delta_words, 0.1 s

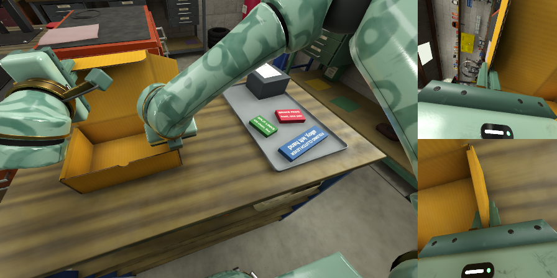R -102 356 297, -15 89 43, 95 0 33, 9. L -285 151 319, -33 6 94, 2 100 -6, 2. Base. Head -16 50. Camera 379, 0 76 64, 100 0 0

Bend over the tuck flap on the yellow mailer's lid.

R right 1 up 1 away 23 tipaway 1 close 3 L right 3 up 5 away 16 tipnear 9 cw 1 tipright 3 close 2 B500500500 E501500
